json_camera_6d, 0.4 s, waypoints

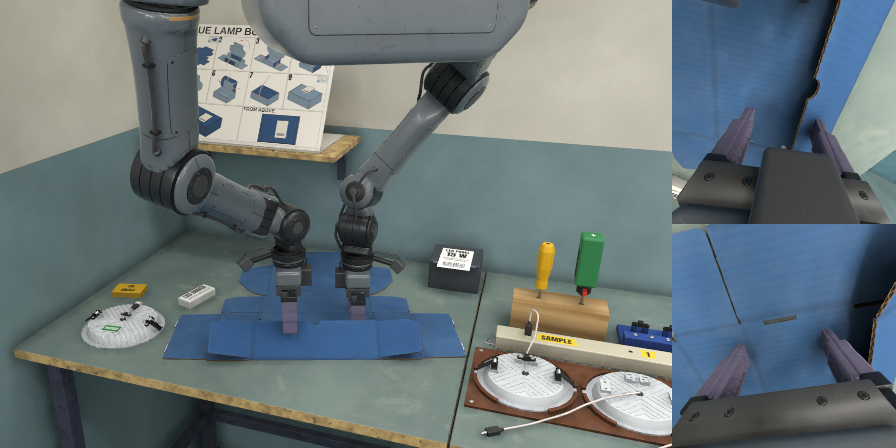R 43 203 1341, -1 93 36, 2 36 -93, 91. L -95 193 1273, 0 94 34, 5 34 -94, 73. Base. Camera 687, 1 -93 -36
{"right": {"position": [0.043, 0.203, 1.341], "rotation": [1.000, -0.001, 0.026, 0.025, 0.360, -0.933], "gripper": 0.091}, "left": {"position": [-0.095, 0.193, 1.273], "rotation": [0.999, -0.018, 0.045, 0.048, 0.342, -0.938], "gripper": 0.073}, "base": [0.000, 0.000, 0.000]}

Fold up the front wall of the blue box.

{"right": {"position": [0.044, 0.213, 1.342], "rotation": [0.999, -0.006, 0.043, 0.042, 0.360, -0.932], "gripper": 0.091}, "left": {"position": [-0.096, 0.185, 1.257], "rotation": [0.999, -0.013, 0.052, 0.054, 0.367, -0.929], "gripper": 0.070}, "base": [0.000, 0.000, -0.001]}
